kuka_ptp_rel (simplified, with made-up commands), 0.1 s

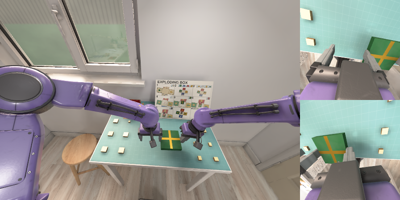R joints 152 21 17 122 -14 -36 31, 433 -149 106, 5 26 -97, 5 -97 -25, 0. L joints 134 11 47 111 -40 -59 89, 428 25 107, 7 -2 -100, 4 -100 3, 92. Torso joints 669. Base. Camera 136 6 625, 77 6 -64, 7 -100 0

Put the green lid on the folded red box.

R: PTP_REL {A1 -1.82, A2 -2.45, A3 2.27, A4 -3.69, A5 1.59, A6 -1.61, A7 1.56}
R: GRIP(0.2)
L: PTP_REL {A1 -0.09, A2 2.96, A3 -0.87, A4 -0.76, A5 0.01, A6 -1.74, A7 -2.45}
L: GRIP(93.8)
